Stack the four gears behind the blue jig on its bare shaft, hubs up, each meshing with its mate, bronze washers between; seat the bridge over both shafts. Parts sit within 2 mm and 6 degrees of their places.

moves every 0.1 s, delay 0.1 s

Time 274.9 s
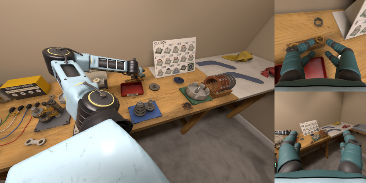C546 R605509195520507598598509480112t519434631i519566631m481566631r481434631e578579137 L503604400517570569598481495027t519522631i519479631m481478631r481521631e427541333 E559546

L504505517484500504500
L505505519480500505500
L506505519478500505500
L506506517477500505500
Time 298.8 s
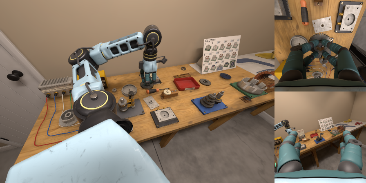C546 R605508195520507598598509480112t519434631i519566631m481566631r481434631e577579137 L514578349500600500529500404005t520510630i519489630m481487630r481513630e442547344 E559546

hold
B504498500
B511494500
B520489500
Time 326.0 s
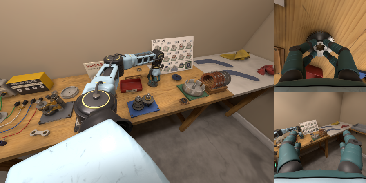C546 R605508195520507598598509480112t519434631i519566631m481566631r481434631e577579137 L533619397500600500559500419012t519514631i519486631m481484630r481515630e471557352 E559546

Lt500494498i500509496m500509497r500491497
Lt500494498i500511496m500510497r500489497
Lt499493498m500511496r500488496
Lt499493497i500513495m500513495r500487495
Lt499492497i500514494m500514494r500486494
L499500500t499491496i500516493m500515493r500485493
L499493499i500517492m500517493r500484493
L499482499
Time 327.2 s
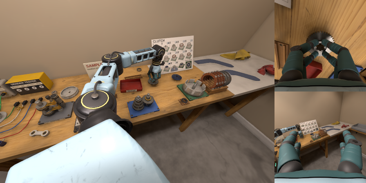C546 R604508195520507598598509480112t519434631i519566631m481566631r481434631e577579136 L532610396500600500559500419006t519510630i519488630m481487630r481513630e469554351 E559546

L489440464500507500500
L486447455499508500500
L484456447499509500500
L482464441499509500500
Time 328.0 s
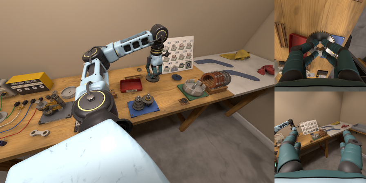C546 R605508195520507598598509480112t519434631i519566631m481566631r481434631e577579136 L524580365501600501544500410006t519510630i519488630m481487630r481513630e452548348 E559546

L483506443499511500500
L486513454499510500500
L490518470499507500500
L494520484
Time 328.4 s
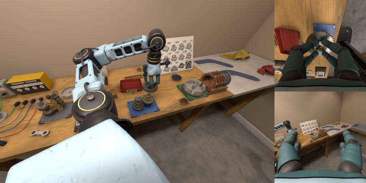C546 R605508195520507598598509480112t519434631i519566631m481566631r481434631e577579137 L518582346500600501532500405006t519510630i519488630m481487630r481513630e444548345 E559546

L497518493499502500500
L499515497
L499508499
L499503499
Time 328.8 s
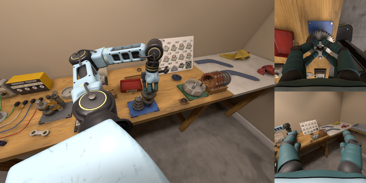C546 R605508195520507598598509480112t519434631i519566631m481566631r481434631e577579136 L517589342500600500529500404006t519510630i519488630m481487630r481513630e442548344 E559546

hold
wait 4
L499499499
L498501499500501500500
L498503499
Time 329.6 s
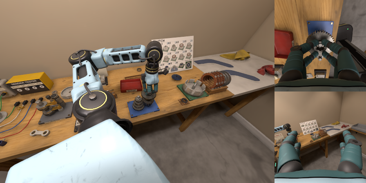C546 R605508195520507598598509480112t519434631i519566631m481566631r481434631e577579137 L517590342500600500528500404006t519510630i519488630m481487630r481513630e441548344 E559546

L498504499
L499505499
L500505499
L500504499
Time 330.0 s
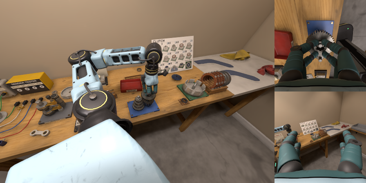C546 R605508195520507598598509480112t519434631i519566631m481566631r481434631e577579137 L517592341500600500528500404006t519510630i519488630m481487630r481513630e441548344 E559546

L499504499
L499504499
L499505499
L499505499500500501500
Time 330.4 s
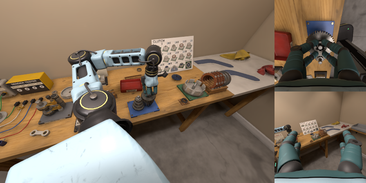C546 R605508195520507598598509480112t519434631i519566631m481566631r481434631e577579136 L517594341500600500528500404006t519510630i519488630m481487630r481513630e440549343 E559546

L499505499
L499505499
L499505499
L498503499
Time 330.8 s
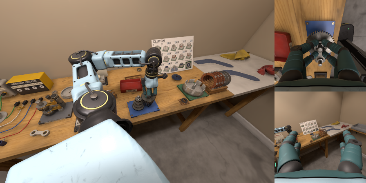C546 R605508195520507598598509480112t519434631i519566631m481566631r481434631e577579136 L517597341499600500528500404006t519510630i519488630m481487630r481513630e441549344 E559546

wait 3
L499500499t499491496i500516492
Lt499497498i500509495m500509495r500491495
Lt499508501i500495500m500496500r500504500
L499498499t499516502i500486501m500487501r500513501
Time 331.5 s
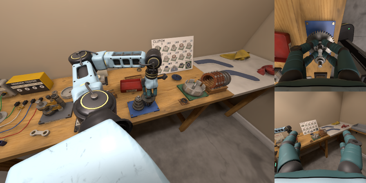C546 R605508195520507598598509480112t519434631i519566631m481566631r481434631e577579137 L517597342499600500528500404006t519510629i519488630m481487630r481513630e441549344 E559546

L498490499t499517502i500484502m500485502r500515502
L498482500i500485501m500487501r500513501
L497474501501499500500t500504500i500493500m500494500r500506500
L495470502502496500500i500498500m500498500r500502500
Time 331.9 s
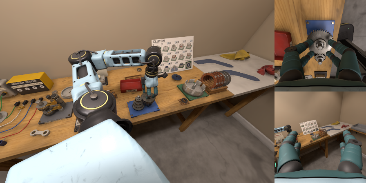C546 R605508195520507598598509480112t519434631i519566631m481566631r481434631e577579137 L517594342500600500528500404038t518527631i519473631m481474631r481526631e441549344 E559546

L490472505504491501500
L484477509506486501500
L479483513508482502500
L475487515509479502500
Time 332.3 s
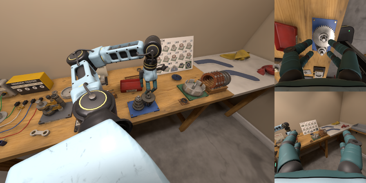C546 R605509195520507598598509480112t519434631i519566631m481566631r481434631e577579137 L513585344499600505538505408038t518527631i519473631m481473631r481527631e440548343 E559546

L472489517510478501500
L470491518510478501500
L468492519511478500500
L466493520511478500500
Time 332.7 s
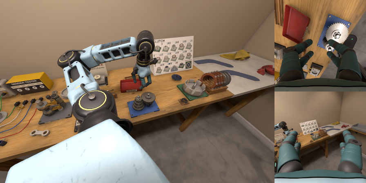C546 R605508195520507598598509480112t519434631i519566631m481566631r481434631e578579137 L504581350495599515561515422038t519527631i519473631m481473631r481527631e434547339 E559546

L464494521511478499500
L462495522511479499500
L461496524511479498500e471489469
L460497525511480498500e473486467
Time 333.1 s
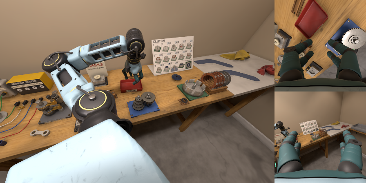C546 R605508195520507598598509480112t519434631i519566631m481566631r481434631e578579137 L492579358491596526579523443038t519527631i519473631m481473631r481527631e425546332 E559546

L462498523510483498500
L465498521509486498500
L472499517507490498500
L479499513505493499500
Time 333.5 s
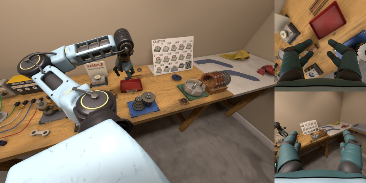C546 R605509195520507598598509480112t519434631i519566631m481566631r481434631e578579137 L479579366488593534589526462038t519527631i519473631m481473631r481527631e417542321 E559546

hold
L495499503
hold
L499500500
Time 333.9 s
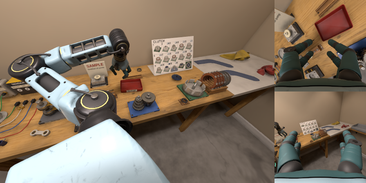C546 R605509195520507598598509480112t519434631i519566631m481566631r481434631e578579137 L475578369487592537591526467038t519527631i519473631m481473631r481527631e415542317 E559546

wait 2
B502498505
B506496513
B511493523
B515489532
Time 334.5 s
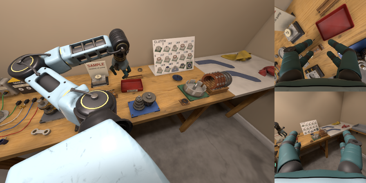C546 R605508195520507598598509480112t519434631i519566631m481566631r481434631e578579137 L475578369487592537591526467038t519527631i519473631m481473631r481527631e415542317 E559546

B519486541
B523484549
B527482557
B530480564
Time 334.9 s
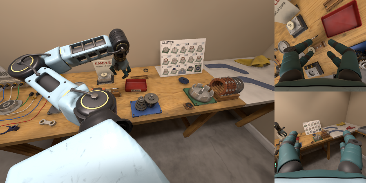C546 R605509195520507598598509480112t519434631i519566631m481566631r481434631e578579137 L475578369486592537591526467038t519527631i519473631m481473631r481527631e415542317 E559546

B532479569
L501500500 B535477574
B537476578
B538475581
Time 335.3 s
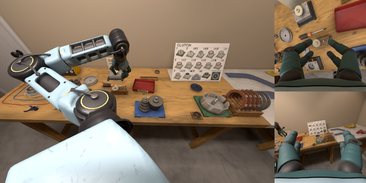C546 R605509195520507598598509480112t519434631i519566631m481566631r481434631e578579137 L475578369487592537591526467038t519527631i519473631m481473631r481527631e415542317 E559546

B539475582
B540475583
B539475583
B538475581
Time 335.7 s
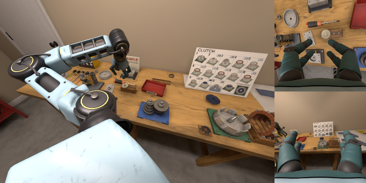C546 R605509195520507598598509480112t519434631i519566631m481566631r481434631e578579137 L475578369486592537591526467038t519527631i519473631m481473631r481527631e414542317 E559546

B537476578
B535477573
B532479568
B529481562
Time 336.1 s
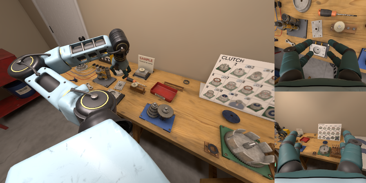C546 R605509195520507598598509480112t519434631i519566631m481566631r481434631e577579137 L475578369486592537591527467038t519527631i519473631m481473631r481527631e414542317 E559546

B526483556
B522484548
B518487540
B514490531
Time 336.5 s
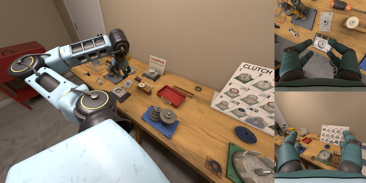C546 R605509195520507598598509480112t519434631i519566631m481566631r481434631e577579137 L475578369486592537591527467038t519527631i519473631m481473631r481527631e414542317 E559546

B510493522
B506496512
hold
hold
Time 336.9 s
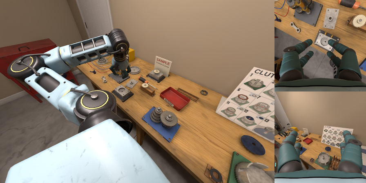C546 R605509195520507598598509480112t519434631i519566631m481566631r481434631e577579137 L475578369486592537591527467038t519527631i519473631m481473631r481527631e414542317 E559546

hold
hold
hold
L493500504501498500500
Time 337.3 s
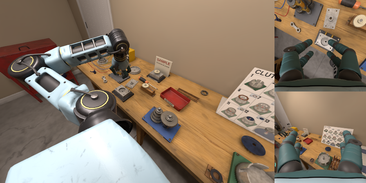C546 R605508195520507598598509480112t519434631i519566631m481566631r481434631e578579137 L475578369486592537591526467038t519527631i519473631m481473631r481527631e415542317 E559546

L484500510503495499500
L472502517505491497500
L463503522508488496500
L457505525510485495500e488505473
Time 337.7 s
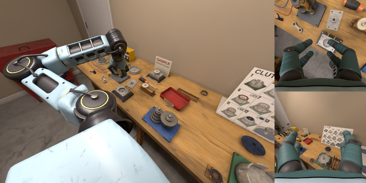C546 R605509195520507598598509480112t519434631i519566631m481566631r481434631e578579137 L471579372486591538593526473038t519527631i519473631m481473631r481527631e413542314 E559546

L456507526512482495500
L457510526513481494500
L459512525514480493500
L462514523514481492500
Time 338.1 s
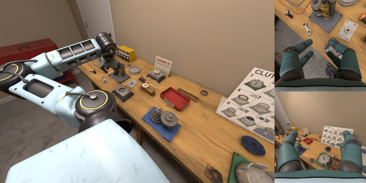C546 R605509195520507598598509480112t519434631i519566631m481566631r481434631e578579137 L456581381483587547597522494038t519527631i519473631m481473631r481527631e409543305 E559546

L464516522514481492500e494512483
L467519520514482491500
L469523519514482491500
L472528517514483490500
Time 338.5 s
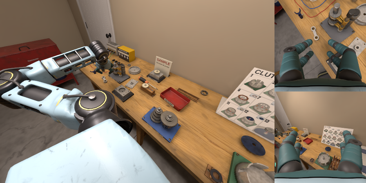C546 R605509195520507598598509480112t519434631i519566631m481566631r481434631e578579137 L444586389479581556597512519038t519527631i519473631m481473631r481527631e407546299 E559546

L475532515514484490500
L481534511513486491500e499519492
L487535508511488492500e499513495
L493530504508492494500e500502499
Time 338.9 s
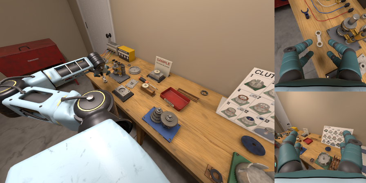C546 R605509195520507598598509480112t519434631i519566631m481566631r481434631e578579137 L435596395477573564592496538038t519527631i519473631m481473631r481527631e406552295 E559546

L497523502505495496500e501495503
L499514500e500492502
hold
hold
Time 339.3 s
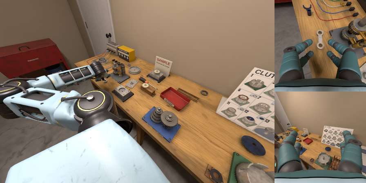C546 R605509195520507598598509480112t519434631i519566631m481566631r481434631e578579137 L433605396476570567589488545038t519527631i519473631m481473631r481527631e407551296 E559546

hold
hold
L498501504497500499500
L497502509494500498500
L495504515489500496500
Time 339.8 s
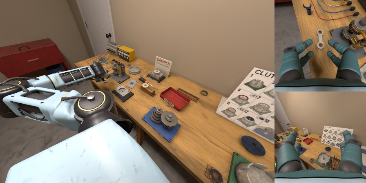C546 R605509195520507598598509480112t519434631i519566631m481566631r481434631e578579137 L432606396476570567588488545038t519527631i519473631m481473631r481527631e407551296 E559546

L494505518485500495500
L493506520481500494500
L494507519479500493500e512498534
L494507518477500492500e515503537
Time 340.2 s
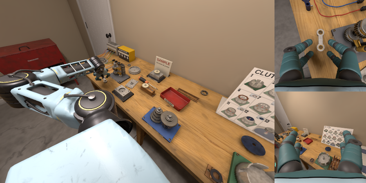C546 R605509195520507598598509480112t519434631i519566631m481566631r481434631e578579137 L430608402480581554588491547038t519527631i519473631m481473631r481527631e409548304 E559546

L495508517477501491500
L495508516477501491500
L496509514478501492500
L496510512479500492500
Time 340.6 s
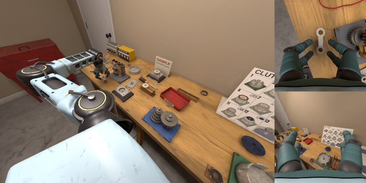C546 R605509195520507598598509480112t519434631i519566631m481566631r481434631e578579137 L429611407489595530587495548038t519527631i519473631m481473631r481527631e415550318 E559546

L497511510480500493500
L498514507484500494500
L499514504488500496500
L498515501
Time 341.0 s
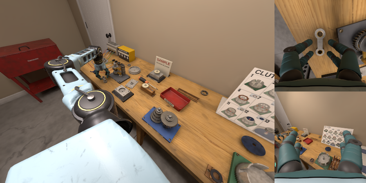C546 R605509195520507598598509480112t519434631i519566631m481566631r481434631e578579137 L428616411498600506588499548038t519527631i519473631m481473631r481527631e425551332 E559546

L498514500
L498510499
L499505499
hold
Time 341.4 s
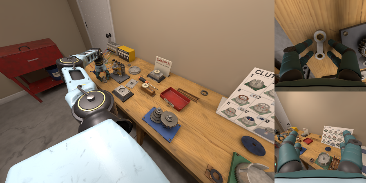C546 R605509195520507598598509480112t519434631i519566631m481566631r481434631e578579137 L427621411500600500587500549038t519527631i519473631m481473631r481527631e430552336 E559546

hold
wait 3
L499500499t500495500i500505500m500505500r500495500
L499501499
Lt500495500i500505500m500505500r500495500
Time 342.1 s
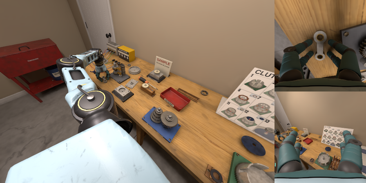C546 R605509195520507598598509480112t519434631i519566631m481566631r481434631e578579137 L427621411500600500587500549037t519526631i519473631m481474631r481526631e430552336 E559546

Lt500495500i500505500m500505500r500495500
Lt500495500i500505500m500505500r500495500
Lt500495500i500505500m500505500r500495500
Lt500499500i500505500m500505500r500495500
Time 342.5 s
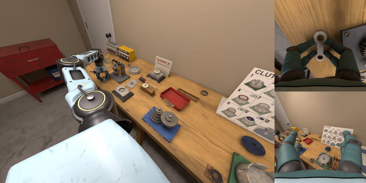C546 R605509195520507598598509480112t519434631i519566631m481566631r481434631e578579137 L427622411500600500587500549024t519520631i519479631m481480631r481520631e430552336 E559546

Lt500498499i500502499m500502499r500498499
Lt500492497i500512496m500511496r500489496
Lt500486495i500520492m500519492r500481492
hold
Li500518493m500517493r500483493
hold
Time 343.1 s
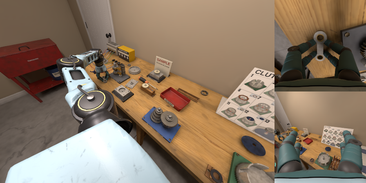C546 R605509195520507598598509480112t519434631i519566631m481566631r481434631e578579137 L427622411500600500587500549019t518517631i519482631m481483631r481517630e430552336 E559546

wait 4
L500498499500500499500
hold
hold
L500499499500500500500
hold
L500498499
L500490499
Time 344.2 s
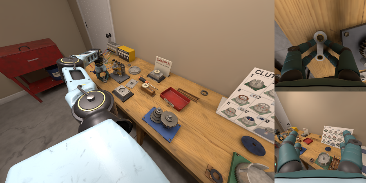C546 R605509195520507598598509480112t519434631i519566631m481566631r481434631e578579137 L427622411500600500587500549019t518517631i519482631m481483631r481517630e430552336 E559546

L501481498
L504467495
L509456490e487495488
L518449482500499500500t501488495i500521491m500520492r500481492e482496483
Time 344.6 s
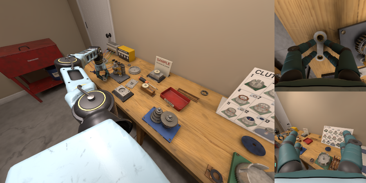C546 R605509195520507598598509480112t519434631i519566631m481566631r481434631e578579137 L428618411500600500587500549019t518517631i519482631m481483631r481517630e429551335 E559546

L526448473500497500500t501486494i500523489m500522490r500479491
L534452466t501484493i500525487m500524488r500477489
L540458461499496500500i500525488
L544465458499497500500e486499482
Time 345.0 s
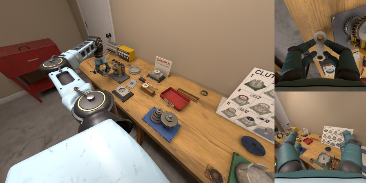C546 R605509195520507598598509480112t519434631i519566631m481566631r481434631e578579137 L436599403500600501586500551018t518516630i519483631m481483630r481517630e422549328 E559546

L546471455499496500500m500524489
L548476454e490494485
L549479453499496499500e493485488
L550482453e496484492
